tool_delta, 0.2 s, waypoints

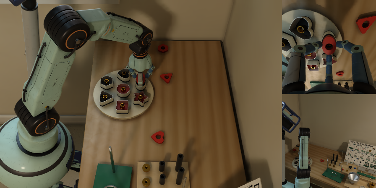R -5 1119 913, 1 100 0, 86 -1 -52, 42, tips 0 -29 147, 26 14 147, -25 15 146. Base. Camera 1987, 0 80 60, 100 0 0

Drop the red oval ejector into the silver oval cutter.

R499500506500500500485t500506498i492494497m506496498 B500500500
